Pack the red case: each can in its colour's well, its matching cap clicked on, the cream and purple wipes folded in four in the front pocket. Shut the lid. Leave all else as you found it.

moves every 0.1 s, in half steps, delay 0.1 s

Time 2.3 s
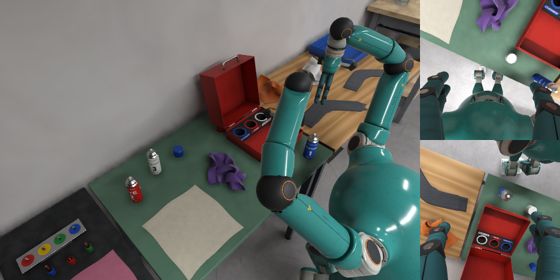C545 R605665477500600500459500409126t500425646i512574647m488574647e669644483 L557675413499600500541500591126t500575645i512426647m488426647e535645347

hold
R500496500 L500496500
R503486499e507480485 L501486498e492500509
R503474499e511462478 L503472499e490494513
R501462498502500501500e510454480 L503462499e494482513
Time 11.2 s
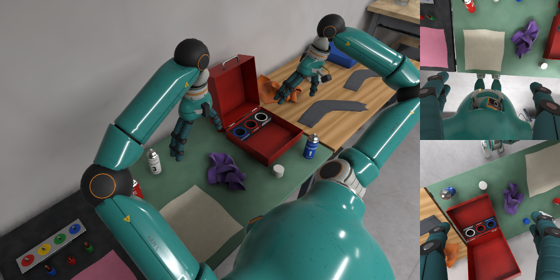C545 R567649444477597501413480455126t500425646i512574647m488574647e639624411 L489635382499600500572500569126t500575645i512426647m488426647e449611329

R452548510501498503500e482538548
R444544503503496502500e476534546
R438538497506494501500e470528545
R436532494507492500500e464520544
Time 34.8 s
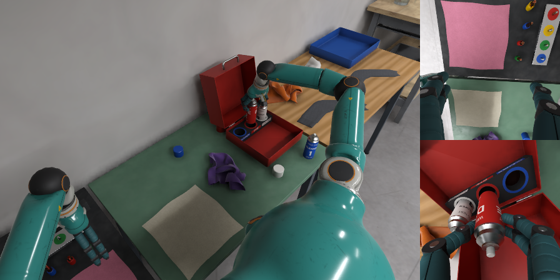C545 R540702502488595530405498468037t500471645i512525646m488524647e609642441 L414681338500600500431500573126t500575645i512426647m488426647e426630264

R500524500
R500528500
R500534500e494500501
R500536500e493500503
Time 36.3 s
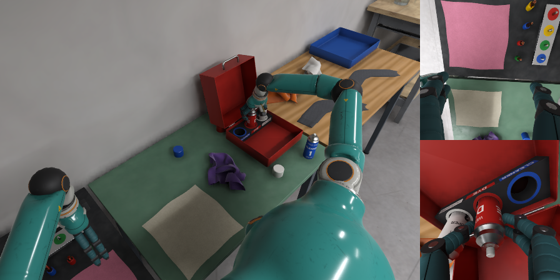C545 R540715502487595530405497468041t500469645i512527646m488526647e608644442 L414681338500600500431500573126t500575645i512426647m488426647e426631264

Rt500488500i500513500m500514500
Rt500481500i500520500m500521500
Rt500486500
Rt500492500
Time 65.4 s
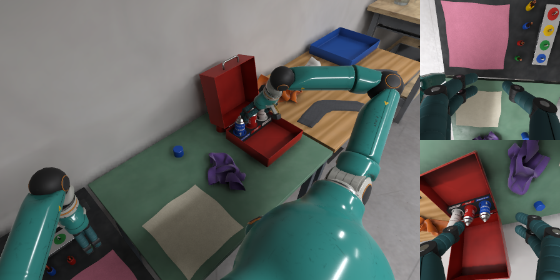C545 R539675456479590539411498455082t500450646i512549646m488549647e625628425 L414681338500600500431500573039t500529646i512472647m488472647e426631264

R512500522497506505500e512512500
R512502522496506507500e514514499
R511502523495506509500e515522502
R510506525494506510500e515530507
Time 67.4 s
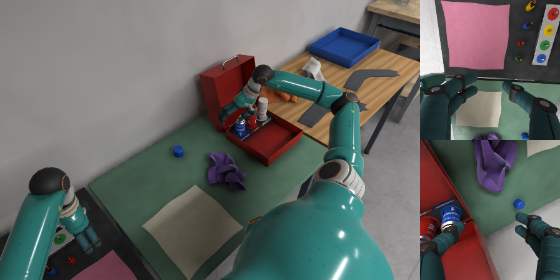C545 R515691466458590508418466454082t500450646i512549646m488549647e610658443 L414681338500600500431500573039t500529646i512472647m488472647e426631264

R433502475505482496500e438482513
R437498473507482493500e437480511
R441492473509484494500e439476507
R445494475510486492500e441472504
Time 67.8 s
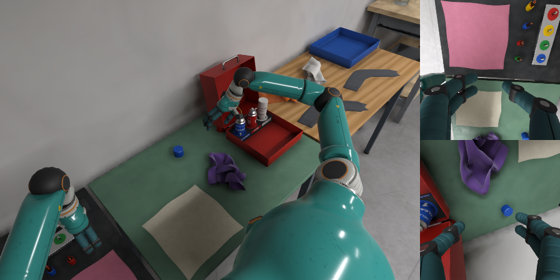C545 R500691460461592505424472441082t500450646i512549646m488549647e595655447 L414681338500600500431500573039t500529646i512472647m488472647e426630264

R451488480510486492500e446466500
R458486481512486491500e448464496
R463486484514488492500e455462493
R466484486513490494500e458468493
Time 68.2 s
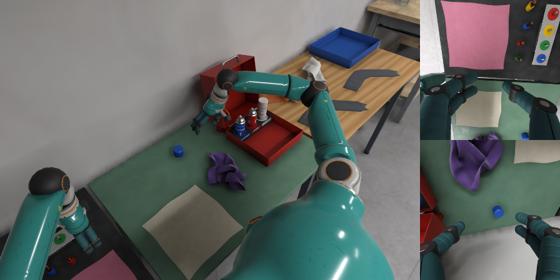C545 R489689455467594509430482431082t500450646i512549646m488549647e583648447 L414681338500600500431500573039t500529646i512472647m488472647e426631264

R472484488511492493500e463470491
R477486491511494493500e469468490
R481486493510494495500e476470490
R484488495509496496500e475478492
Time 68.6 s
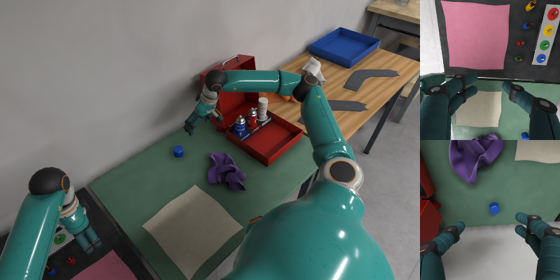C545 R483686453471594516433493426082t500450646i512549646m488549647e575640445 L414681338500600500431500573039t500529646i512472647m488472647e426630264

R488488497508496495500e484482492
R492492498507496497500e487486494
R494494499e493490496
hold
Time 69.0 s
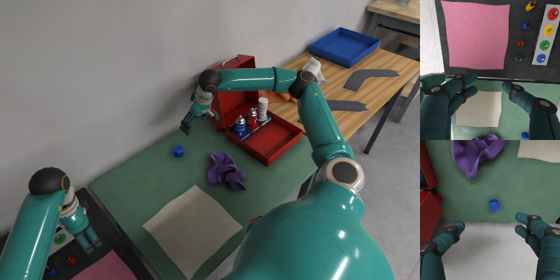C545 R480683452474594521436499423082t500450646i512549646m488549647e571636443 L414681338500600500431500573039t500529646i512472647m488472647e426631264

hold
hold
hold
hold
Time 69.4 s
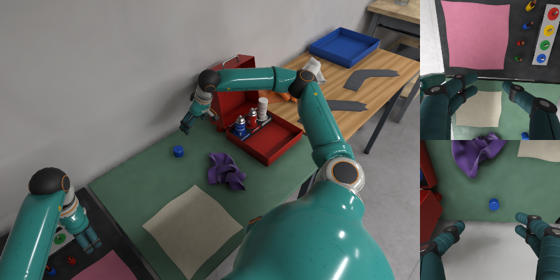C545 R480683452473594522436500423082t500450646i512549646m488549647e570636443 L414681338500600500431500573039t500529646i512472647m488472647e426630264

R493514503
R486532508501500498500
R476554516
R469568521
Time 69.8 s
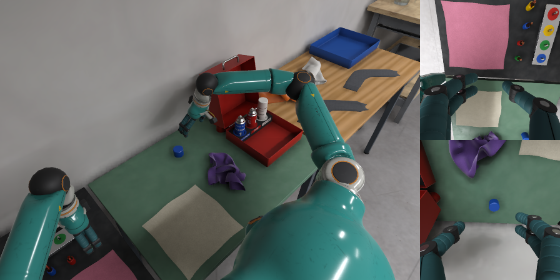C545 R477688453474594522436500423082t500450646i512549646m488549647e569637443 L415681338500600500431500573039t500529646i512472647m488472647e426630264

R466578521500498500500
R463580522
R463580522502498501500
R467574520
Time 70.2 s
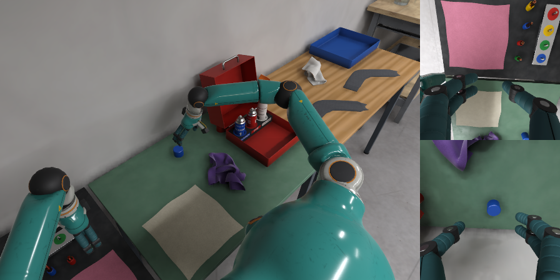C545 R469705458474594521437500423082t500450646i512549646m488549647e561646443 L415681338500600500431500573039t500529646i512472647m488472647e426630264

R475558518
R481542512
R490522505
hold
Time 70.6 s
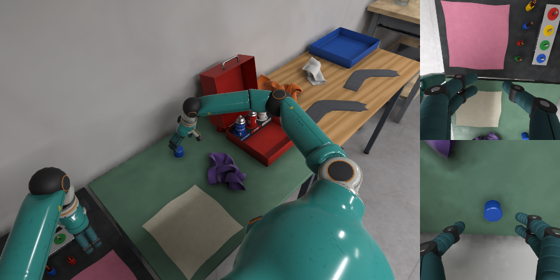C545 R464717461474594521437500422082t500450646i512549646m488549647e554654442 L414681338500600500431500573039t500529646i512472647m488472647e426630264

hold
hold
R495518504t500505500i500495500m500495500
R489538507
R483554508i500495500m500495500
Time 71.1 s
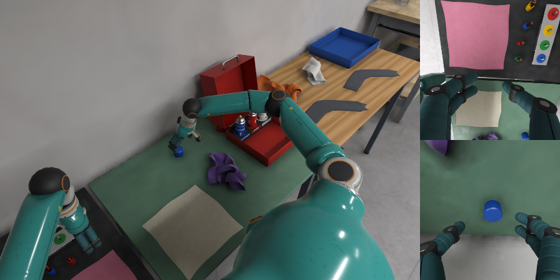C545 R463718462474594522437500422080t500451646i512548646m488548647e553655442 L415681338500600500431500573039t500529646i512472647m488472647e426630264

R479556511t500502500i500495500m500495500
R482552510i500495500m500495500
R489540507t500502500i500495500m500495500
R493522503t500504500i500495500m500495500
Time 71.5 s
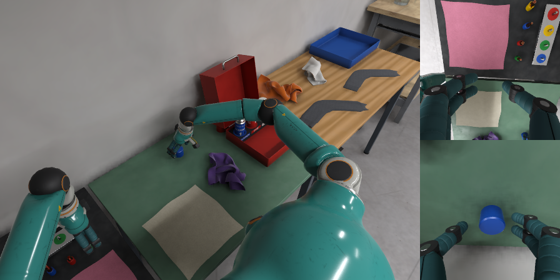C545 R459730464474594521437500422070t500455646i512542646m488542647e548662440 L414681338500600500431500573039t500529646i512472647m488472647e426630264

Rt500505500i500495500m500495500
Rt500505500i500495500m500495500
Rt500505500i500495500m500495500
Rt500505500i500495500m500495500
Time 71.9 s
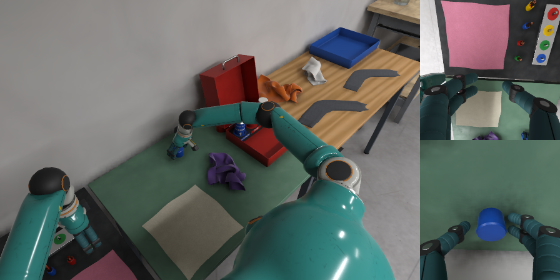C545 R458733464474594522437500422059t500460646i512535646m488536647e547664440 L415681338500600500431500573039t500529646i512472647m488472647e426630264

Rt500505500i500495500m500495500
Rt500505500i500495500m500495500
Rt500505500i500495500m500495500
Rt500505500i500495500m500495500
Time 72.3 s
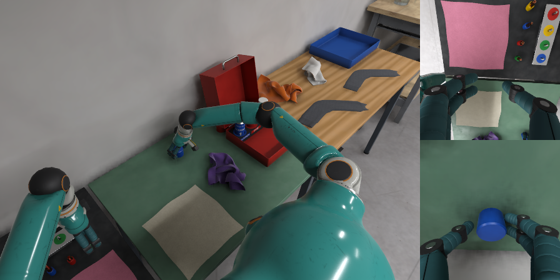C545 R458733464474594522437500422049t500465646i512531647m488531647e547664440 L414681338500600500431500573039t500529646i512472647m488472647e426630264

Rt500505500i500495500m500495500
Rt500505500i500495500m500495500
Rt500501500i500499500m500499500
Rt500509497i500494498m500494498
Rt500518494i500488496m500487496
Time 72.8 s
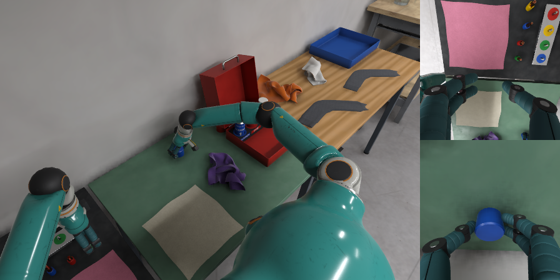C545 R458733464474594522437500422040t500470646i512526647m488526647e547664440 L414681338500600500431500573039t500529646i512472647m488472647e426630264

Rt500524491i500483494m500482494
Rt500522493
Ri500483495m500482495
hold
Ri500483495
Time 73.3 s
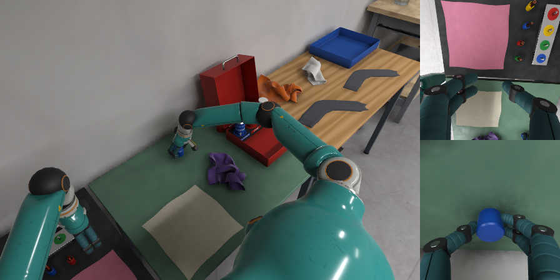C545 R458733464474594522437500422034t500474645i512524646m488525646e547664440 L414681338500600500431500573039t500529646i512472647m488472647e426630264

R500498500
R502480501e502482501
R506460501
R533446504500506500500
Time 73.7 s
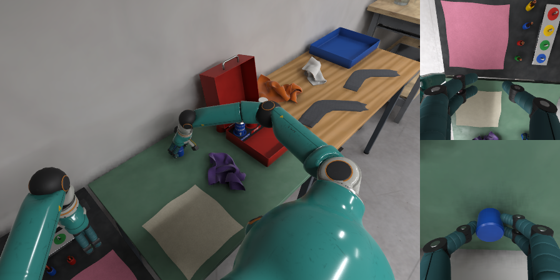C545 R459731464474594522437500422034t500473645i512524646m488524646e547662440 L414681338500600500431500573039t500529646i512472647m488472647e426630264

R564446506500512500500
R583448511500514500500
R591454512498514499500
R591456512498516499500
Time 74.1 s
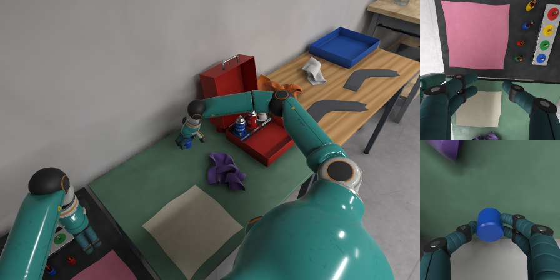C545 R471719466475594524432500427034t500473645i512524646m488524646e560654444 L415681338500600500431500573039t500529646i512472647m488472647e426630264

R593456510498516499500
R593456510500516500500
R593454513501516498500
R593456513499516497500
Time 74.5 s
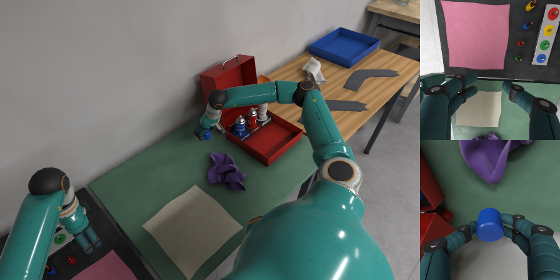C545 R491710468478594527423500436034t500473645i512524646m488524646e579647446 L414681338500600500431500573039t500529646i512472647m488472647e426630264

R589456515498518499500e577470489
R584456531498518499500e570476485
R578456545498516499500e559484484
R570462557500516500500e549488485
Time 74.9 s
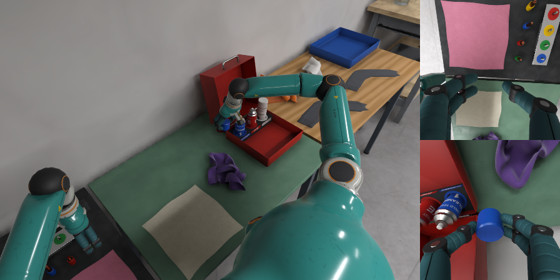C545 R511700473482594529416500446034t500473645i512524646m488524646e597641444 L414681338500600500431500573039t500529646i512472647m488472647e426631264

R564470560501516498500
R550476552501512498500
R534488537500508500500
R516496519
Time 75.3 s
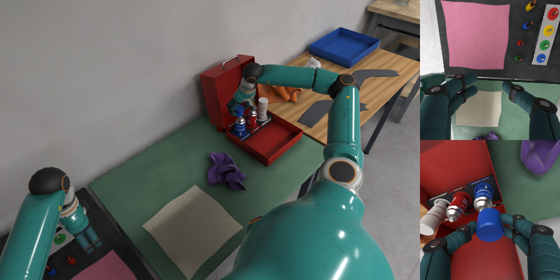C545 R525693485485594531410500456034t500473645i512524646m488524646e605640442 L415681338500600500431500573039t500529646i512472647m488472647e426631264

hold
R500500500501502498500
hold
R500500500500500500500
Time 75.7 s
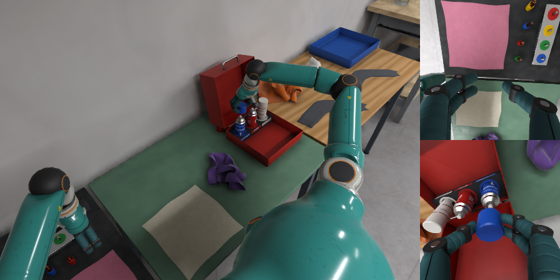C545 R527692488486594532409501458034t500473645i512524646m488524646e606640441 L414681338500600500431500573039t500529646i512472647m488472647e426631264

hold
R500502500
R498516499
R499532497
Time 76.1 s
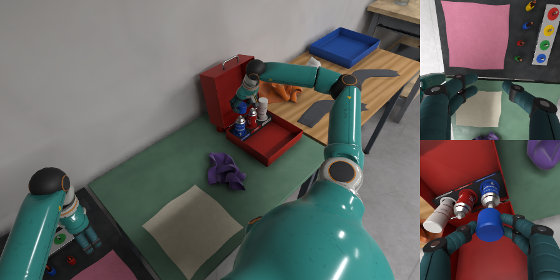C545 R527692488486594532409501458034t500473645i512524646m488524646e606640441 L415681338500600500431500573039t500529646i512472647m488472647e426631264

R499542497
R500540500
R500536500
R498532499
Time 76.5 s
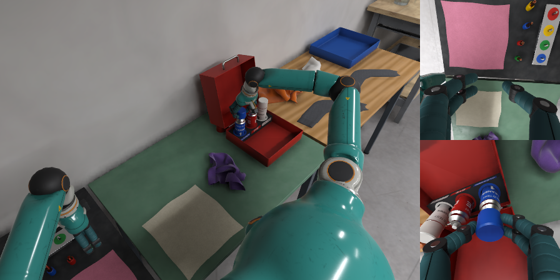C545 R527700488486594532409501458034t500473645i512524646m488524646e606642442 L415681338500600500431500573039t500529646i512472647m488472647e426631264

R500526500
R500516500
R500512500
R501514498
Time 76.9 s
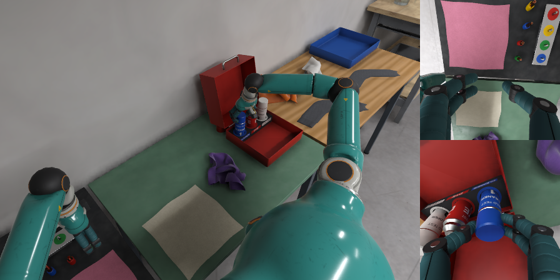C545 R527706488486594532409500458036t500472645i512524646m488525647e606644442 L414681338500600500431500573039t500529646i512472647m488472647e426631264

hold
hold
R502512501
hold
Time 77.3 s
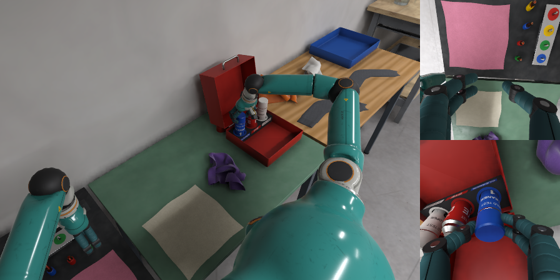C545 R527706487485594532409500458036t500472645i512524646m488525647e606644442 L415681338500600500431500573039t500529646i512472647m488472647e426631264

R500500500500500500500
hold
hold
hold
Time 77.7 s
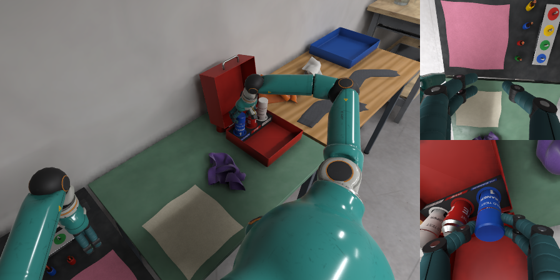C545 R527706488485594532409500458036t500472645i512524646m488525647e606644442 L415681338500600500431500573039t500529646i512472647m488472647e426631264

hold
Rt500515495i500489497m500488496
Rt500504499i500497499m500497499
Rt500499500i500501500m500501500
Rt500498500i500502500m500502500
Rt500497500i500503500m500503500
Rt500495500i500506500m500507500
Rt500494500i500507500m500507500
Rt500497500m500505500
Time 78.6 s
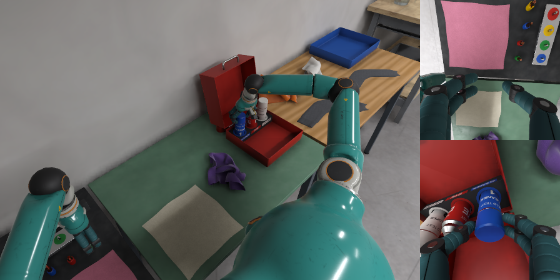C545 R527706488485594532409500458045t500467645i512528646m488529647e606644442 L414681338500600500431500573039t500529646i512472647m488472647e426631264

hold
Rt500501500
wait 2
R500496500
R500480500498500499500
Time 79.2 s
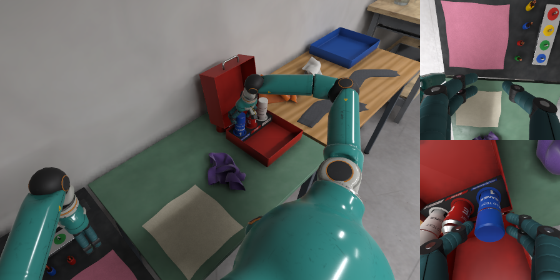C545 R527706488485594532409500458052t500465645i512533646m488534647e606644442 L414681338500600500431500573039t500529646i512472647m488472647e426631264

R501460503499496497500
R500438507504484493500
R501428514510474487500
R500436519513464482500
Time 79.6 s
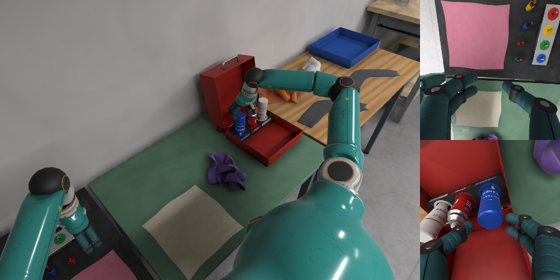C545 R527698488486594532412503453052t500465645i512534646m488534647e606642442 L414681338500600500431500573039t500529646i512472647m488472647e426631264

R499448521516458482500
R501454522516456482500
R503456523517456480500
R500458523517456480500
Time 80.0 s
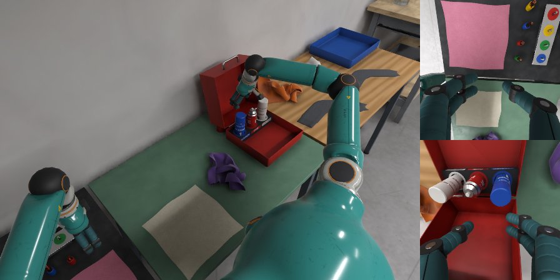C545 R527685493488591539431520430052t500465645i512534646m488534647e604639442 L414681338500600500431500573039t500529646i512472647m488472647e426631264

R501458522517456480500
R501456522517456480500e499482494
R503456523516456482500e501482494
R503456523516456482500e503488495
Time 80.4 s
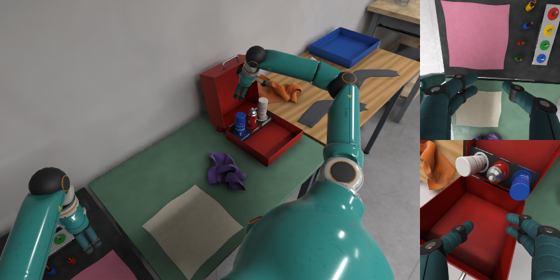C545 R527675498487588546462539416052t500465645i512534646m488534647e603637441 L414681338500600500431500573039t500529646i512472647m488472647e426631264

R503458523517456480500e502492497
R501456522517456480500e501496498
R500456523516456482500e501496498
R501458524517456480500
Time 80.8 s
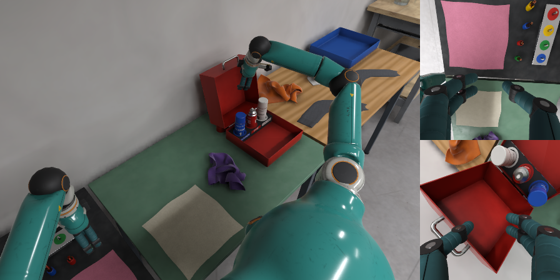C545 R528665503483584552498553415052t500465645i512534646m488534647e604635440 L414681338500600500431500573039t500529646i512472647m488472647e426631264

R501456524517456480500
R499456525516456482500
R494456529516458482500
R482458541515462483500
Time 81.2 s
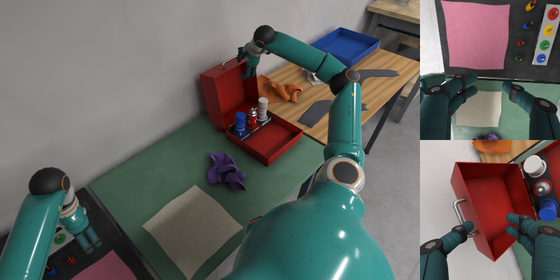C545 R527655508476580555533560427052t500465645i512534646m488534647e603633440 L414681338500600500431500573039t500529646i512472647m488472647e426630264

R471462548513468487500
R468476544507482493500
R474488531
R486496515
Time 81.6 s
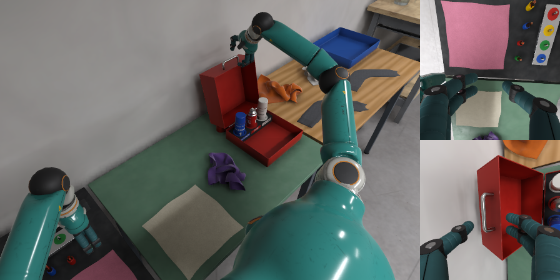C545 R522648518471578556554561442052t500465645i512534646m488534647e593632442 L414681338500600500431500573039t500529646i512472647m488472647e426630264

hold
hold
hold
R494514510t500505500i500495500m500495500
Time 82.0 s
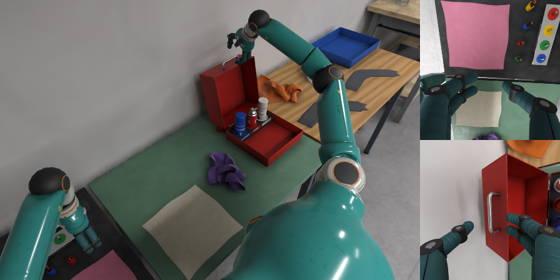C545 R520647519471578556554561443052t500465645i512534646m488534647e590632442 L415681338500600500431500573039t500529646i512472647m488472647e426630264

R489528522
R486536527t500505500m500495500
R485538528t500505500i500496500m500495500
R484536526t500505500i500496500m500495500
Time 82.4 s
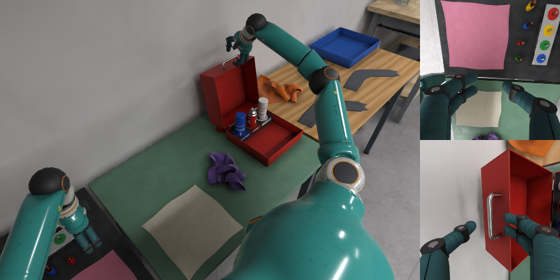C545 R518652523471578556554561443044t500469645i512529646m488530647e587634443 L414681338500600500431500573039t500529646i512472647m488472647e426630264

R488528519501502498500t500505500i500496500m500495500
R494516510t500505500i500496500m500495500
Rt500505500i500496500m500496500
Rt500505500i500496500m500496500
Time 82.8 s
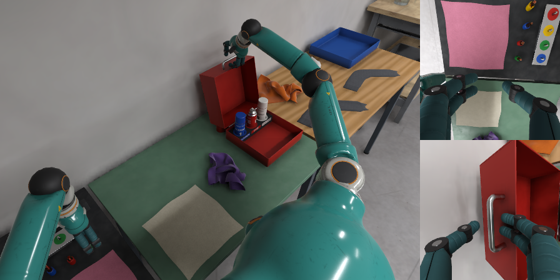C545 R516657527472578556554561442032t500475645i512525646m488522646e582636444 L414681338500600500431500573039t500529646i512472647m488472647e426630264

R499504502502500501500t500505500i500496500m500496500
Rt500505500i500496500
Rt500505500i500496500m500496500
R499502502t500505500i500496500
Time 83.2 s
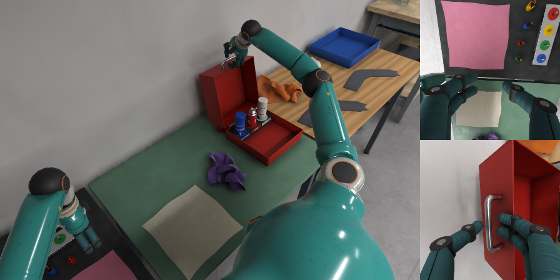C545 R516658527472578556554561442021t500481645i512520646m488517646e583636444 L415681338500600500431500573039t500529646i512472647m488472647e426630264

Rt500505500i500496500m500497501
Rt500505500i500496500m500497501
Rt500505500i500496500m500496500
Rt500505500i500496500m500495500
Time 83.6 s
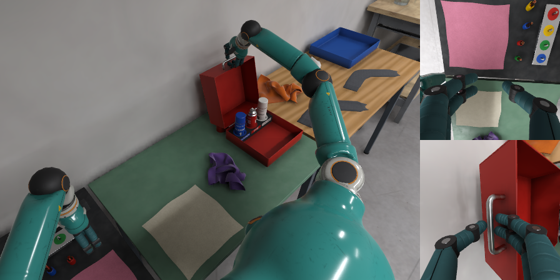C545 R515658528472577557554562443011t500487645i512516646m488514647e583636444 L414681338500600500431500573039t500529646i512472647m488472647e426630264

Rt500505500i500496500m500495500
Rt500500499i500496500m500495500
Rt500499500i500501500m500495500
Rt500504498i500498499m500498499
